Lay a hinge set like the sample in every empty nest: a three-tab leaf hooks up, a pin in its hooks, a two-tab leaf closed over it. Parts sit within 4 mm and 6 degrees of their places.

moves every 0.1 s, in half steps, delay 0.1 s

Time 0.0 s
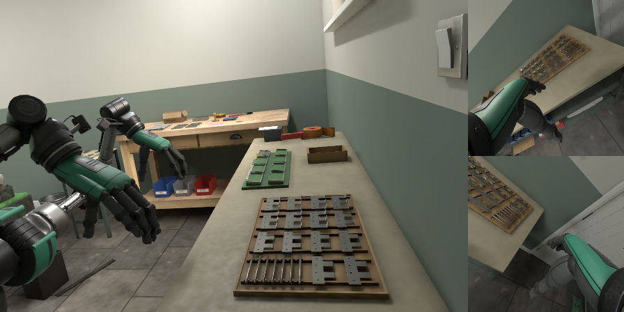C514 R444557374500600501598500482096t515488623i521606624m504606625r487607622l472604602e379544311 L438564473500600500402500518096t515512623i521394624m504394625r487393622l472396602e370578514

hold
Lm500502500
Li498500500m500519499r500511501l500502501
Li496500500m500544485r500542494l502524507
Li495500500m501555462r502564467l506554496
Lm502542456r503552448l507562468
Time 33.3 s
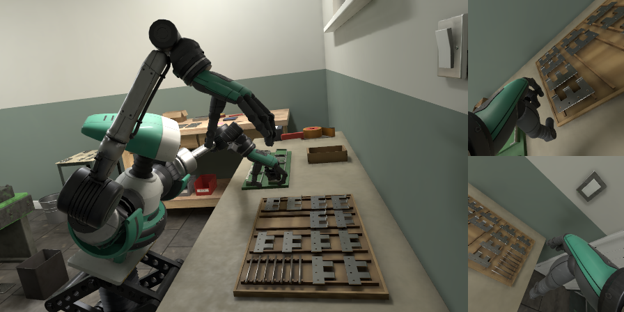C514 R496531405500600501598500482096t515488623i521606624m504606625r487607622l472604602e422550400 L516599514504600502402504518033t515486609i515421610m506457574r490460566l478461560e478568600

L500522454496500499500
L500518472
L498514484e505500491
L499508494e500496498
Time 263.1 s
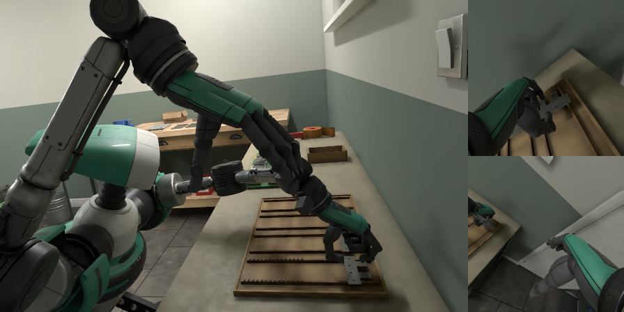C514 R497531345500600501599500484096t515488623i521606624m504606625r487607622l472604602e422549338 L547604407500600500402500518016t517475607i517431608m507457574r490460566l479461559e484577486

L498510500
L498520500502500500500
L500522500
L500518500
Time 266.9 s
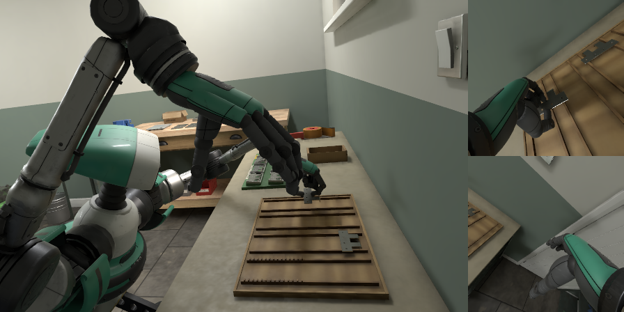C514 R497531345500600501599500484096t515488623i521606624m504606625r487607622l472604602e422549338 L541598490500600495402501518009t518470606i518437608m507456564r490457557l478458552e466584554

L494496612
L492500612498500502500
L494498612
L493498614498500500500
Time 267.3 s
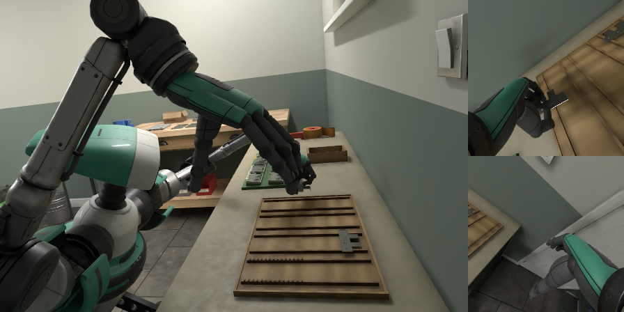C514 R497531345500600501599500484096t515488623i521606624m504606625r487607622l472604602e422549338 L538598517499600493402501518009t518470606i518437608m507456564r490457557l478458552e450585567

L493498614498500500500
L491498614498498500500
L492500612498498502500
L494498612498500502500
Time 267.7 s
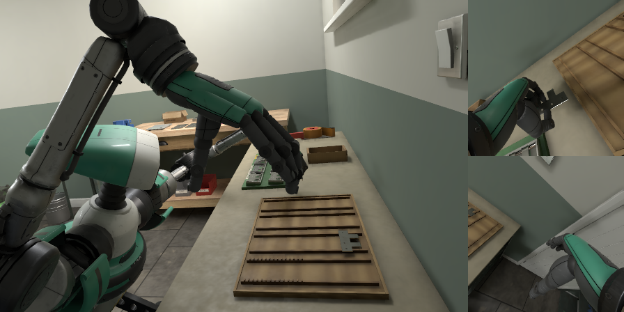C514 R497531345500600501599500484096t515488623i521606624m504606625r487607622l472604602e422549338 L536598541499600491402501518009t518470606i518437608m507456564r490457557l478458552e440586572

L494498612498500500500
L494498612498500500500
L493498614
L493498614498500500500
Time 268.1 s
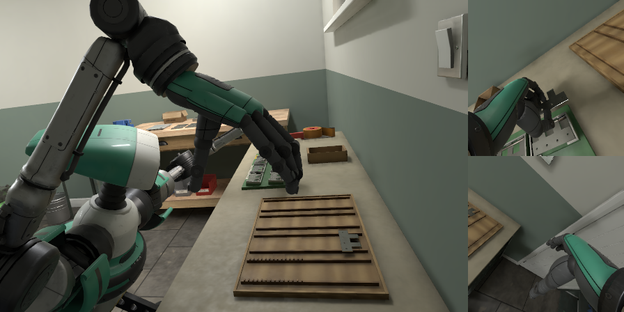C514 R497531345500600501599500484096t515488623i521606624m504606625r487607622l472604602e422549338 L535598565499599489402501518009t518470606i518437608m507456564r490457557l478458552e436586573

L493498614
L492502606
L494504594500500500500
L496510578
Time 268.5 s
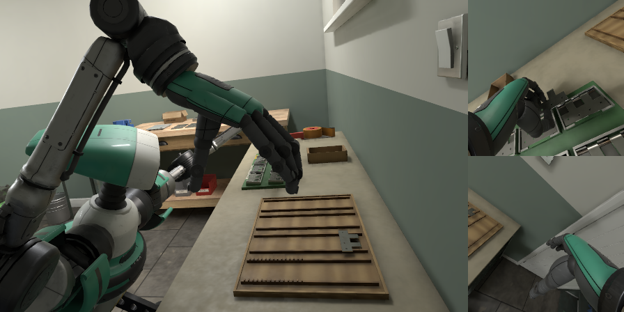C514 R497531345500600501599500484096t515488623i521606624m504606625r487607622l472604602e422549338 L533598585499599488402501518009t518470606i518437608m507456564r490457557l478458552e438586572

L496512560500498500500e519492492
L498512544e515492496
L496510530500500500500e511496495
L498508514e506502497
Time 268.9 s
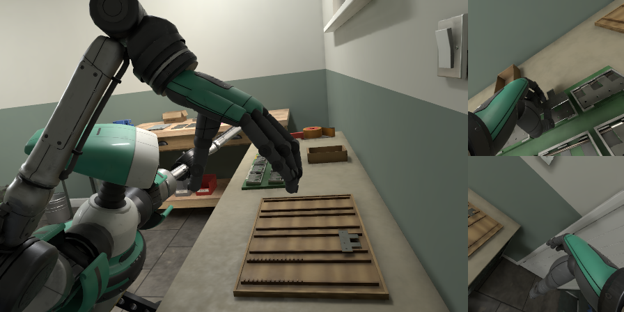C514 R496532345500600501599500484096t515488623i521606624m504606625r487607622l472604602e422549338 L532601597499599487402501518009t518470606i518437608m507456564r490457557l478458552e443584570

L501502504e502498500
hold
hold
hold
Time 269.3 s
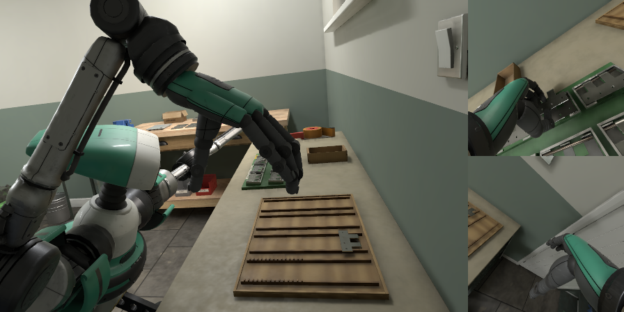C514 R497531345500600501599500484096t515488623i521606624m504606625r487607622l472604602e422549338 L532602598499599487402501518009t518470606i518437608m507456564r490457557l478458552e444584570

L488504502501498496500
L478506501501498494500
L475508503501498494500
L480510501501500496500
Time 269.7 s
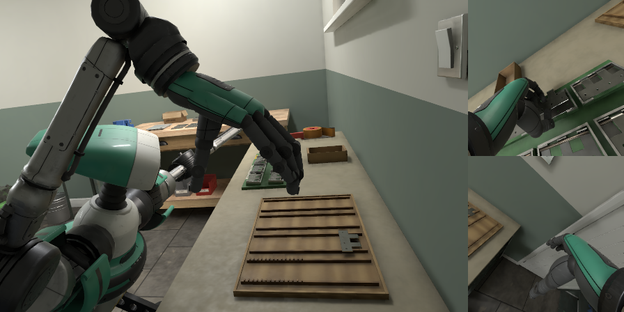C514 R497531345500600501599500484096t515488623i521606624m504606625r487607622l472604602e422549338 L529603598502599488402505517009t518470606i518437608m507456564r490457557l478458552e436586573

L488514500500500498500
L496514499
L498512500
L498508500
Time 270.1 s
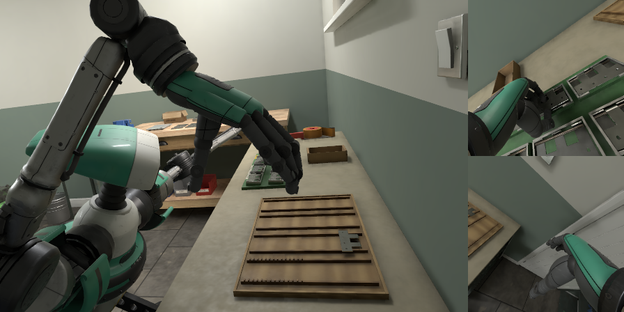C514 R497531345500600501599500484096t515488623i521606624m504606625r487607622l472604602e422549338 L527606598503599488402505517009t518470606i518437608m507456564r490457557l478458552e433586574

hold
hold
hold
L500500500t499499499
